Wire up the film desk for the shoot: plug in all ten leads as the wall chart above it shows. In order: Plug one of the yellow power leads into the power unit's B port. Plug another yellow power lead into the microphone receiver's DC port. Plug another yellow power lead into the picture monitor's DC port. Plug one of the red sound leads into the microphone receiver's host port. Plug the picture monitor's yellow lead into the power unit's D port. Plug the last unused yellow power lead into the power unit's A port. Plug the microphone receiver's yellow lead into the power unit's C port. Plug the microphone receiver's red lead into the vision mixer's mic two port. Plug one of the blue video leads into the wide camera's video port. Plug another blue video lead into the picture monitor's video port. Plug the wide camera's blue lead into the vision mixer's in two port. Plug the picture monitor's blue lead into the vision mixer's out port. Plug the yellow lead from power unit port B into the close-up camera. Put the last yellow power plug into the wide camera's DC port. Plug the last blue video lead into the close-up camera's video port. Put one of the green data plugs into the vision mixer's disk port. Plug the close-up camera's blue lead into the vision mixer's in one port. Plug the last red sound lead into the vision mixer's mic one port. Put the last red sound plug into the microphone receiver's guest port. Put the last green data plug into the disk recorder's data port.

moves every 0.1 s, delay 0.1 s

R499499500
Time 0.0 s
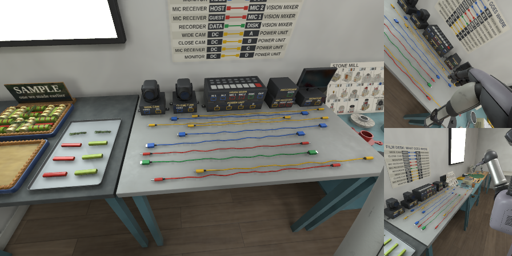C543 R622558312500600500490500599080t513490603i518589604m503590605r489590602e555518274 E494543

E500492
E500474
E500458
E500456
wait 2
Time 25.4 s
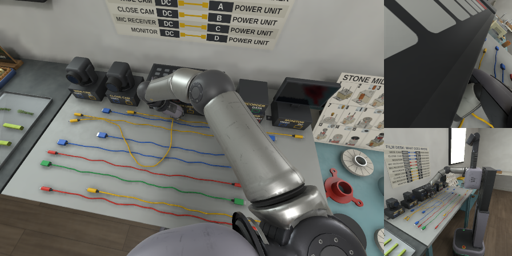C559 R481653359484596523597520484001t513529589i515548592m505538553r491536547e510566310 E490559

R497499514
R495499513
hold
hold
hold
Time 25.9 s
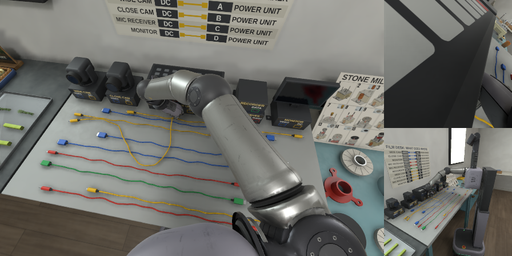C559 R481653361484596523597520484001t513530589i515548592m505538553r491536547e509568310 E490559

hold
R499499503t503511494i503487492
R501499497t500499500i500499500
R501499496500500500500t500498500i500501500
R501498494t500497500i500502500
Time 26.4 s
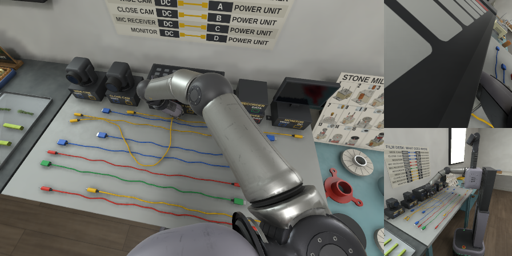C559 R481653360484596524597521484001t513529589i515549592m505538553r491536547e510566310 E490559

R505488488499503500500t500497500i500503500
R511478480500507500500t500493501i499508499m500499502r500499502
R522474477500516499500t500492501m500500505r501498505e514464498
R530477476500523499500t501497501i499504500m500500505r501498505
R537484478499528499500t501499500i500501500m500500505r500499505
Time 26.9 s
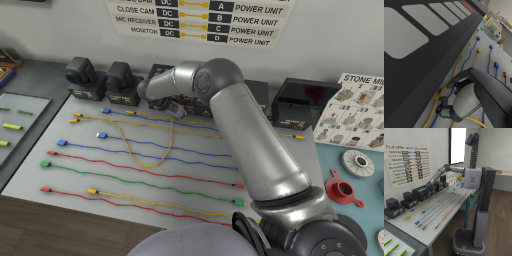C559 R485648354485596525595521477013t513521590i514557591m505537555r491535549e513557309 E490559

R540490480499530499500t501501500m500499504r500500504
R542495482499530499500m500499504r500500503
R543497483499530499500r500500502
R544497483499530499500m500500502
R545497483499531499500
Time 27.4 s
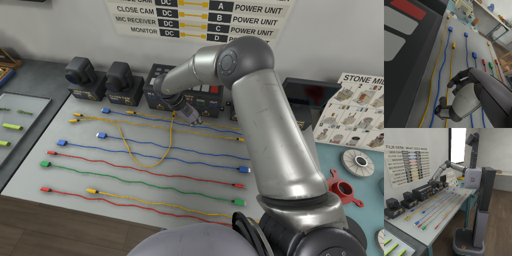C559 R501643346498596528577519440013t514521590i514557591m505537561r492534555e524549309 E490559

R546497483500531499500
R547497482500531500500
R546497483499530500500e534489497
R545497483499530500500
R543498484499530499500
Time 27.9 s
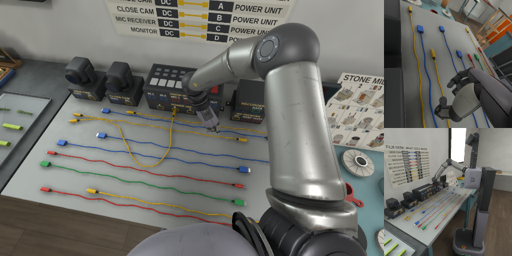C559 R521642339510596526544519412013t514521590i514557591m505537562r492534555e538544309 E490559

R542498484499530499500
R540500485499530499500
R538502486499529500500e538501492
R533508487499526500500e537509494
R526514490499522500500e531514497
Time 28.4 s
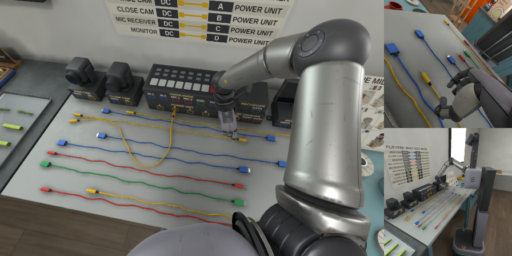C559 R541643332521596517499518402013t514521590i514557591m505537562r492534555e556543306 E490559

R516512493500514499500
hold
hold
R499500499
R500500499500500500500
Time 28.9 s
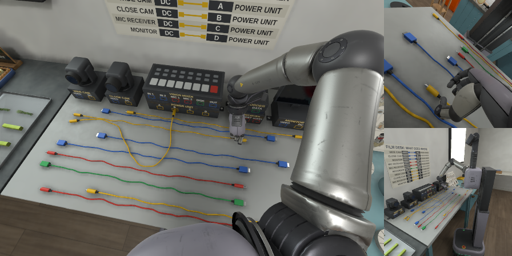C559 R546646330524596513483517403013t514521590i514557591m505537562r492534555e560545306 E490559

hold
R501503499
R504509499
R506516498
R506521498
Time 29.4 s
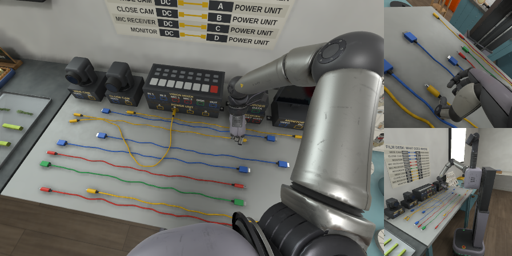C559 R547647330524596513483517403013t514521590i514557591m505537562r492534555e561546306 E490559

R504522498
R502519498
R500513499
hold
hold
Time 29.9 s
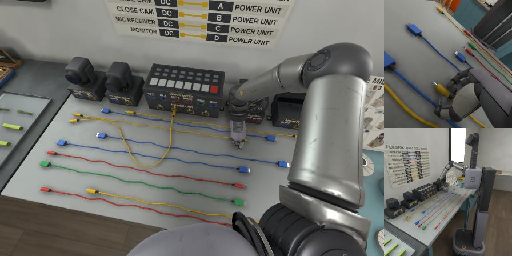C559 R549656329524596513483517403013t514521590i514557591m505537562r492534555e561552308 E490559

hold
Rt501505501i500496501
hold
Ri500496500
Ri500495500
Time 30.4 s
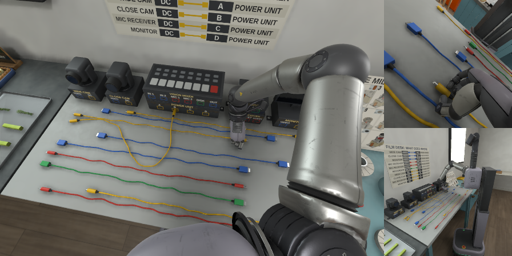C559 R549656329524596513483517403008t515525591i515554592m505537562r492534555e560552308 E490559

R500500499500501500500t500502499i501495500
hold
Rt500502499i501495500
Rt500503498i500496498
Rt501512493i502488492m500500498r500500498
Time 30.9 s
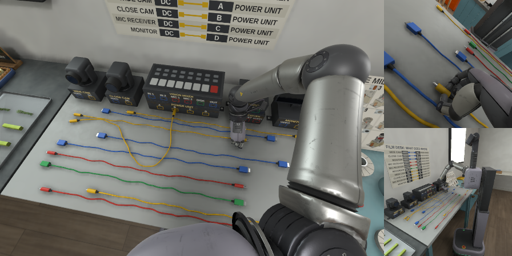C559 R549656329524596513482517403003t515526591i516548592m505537562r492534555e561552308 E490559

Rt503521487i504482486m500500497
R499499500t503522486i504481485r500500497
Rt503523486i504479484m500500497
Rt503521488i504480486r500500498
Rt502516491i503483489m500500497r500500498
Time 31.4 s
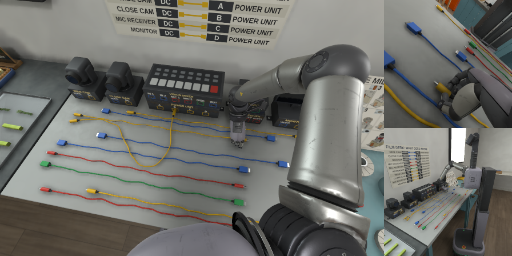C559 R549656329524596513482517403001t515529590i516548591m505537559r492534552e561552308 E490559

Rt502512494i503487492r500500498
Rt501510495i502489493m500500497r500500498
R499497499500499500500r500501498
R499485499500495500500m500500498r500501498
R498472498500489501500
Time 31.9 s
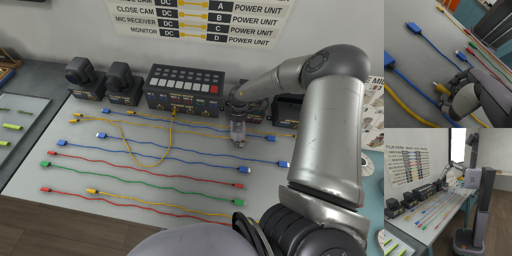C559 R549656329524596513483517403001t515528590i516547592m506537555r492534549e561552308 E490559

R497469497500481501500m500501498r500501498
R496475495501474500500
R495485495501470500500
R494493495501468500500
R493497495500467501500
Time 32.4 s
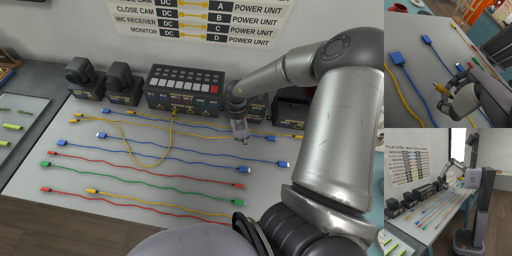C559 R548647329517596520514518403002t515528590i516547592m506538553r492536547e560544305 E490559

R493498495500467501500e487490499
R493498495500467501500
R493498495501467501500
R493499495501467501500
R494499495500467501500
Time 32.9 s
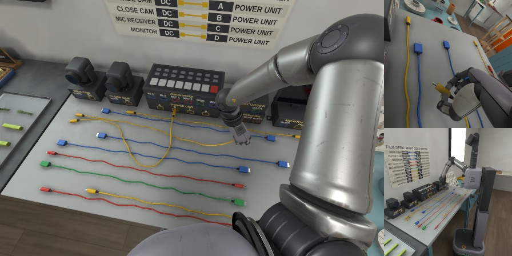C559 R545646327504596526557519420002t515528590i516547592m506538553r492536547e556539304 E490559

R494499495500468501500
R494499495500468501500
R494500496500467501500
R495501499500468501500
R496505504500471500500
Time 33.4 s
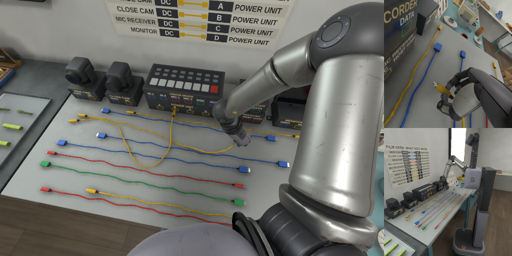C559 R542646326490596525587520456002t515528590i516547592m506538553r492536547e553535303 E490559

R498508509500475500500
R499508508500483500500
Rt502510495r500501500
hold
R499499500
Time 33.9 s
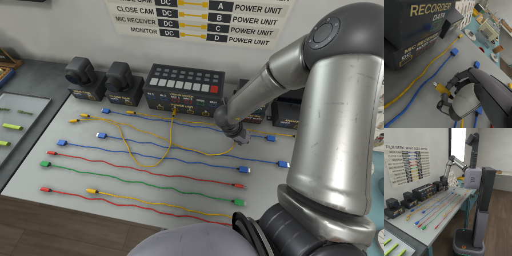C559 R541649328484596521596520481002t515528590i516547592m506538553r492536547e551535303 E490559

hold
hold
R501502507
R503506515
R505508522
R506508526
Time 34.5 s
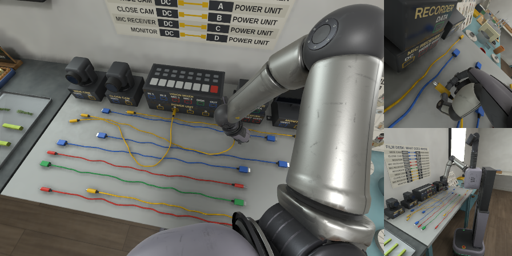C559 R542650330484596521596520481002t515528590i516547591m506538553r492536547e551537304 E490559

R506506528
R506504527
R504501523t502512495i502488492
R503500518t502513494i502487491
R502499514501500501500
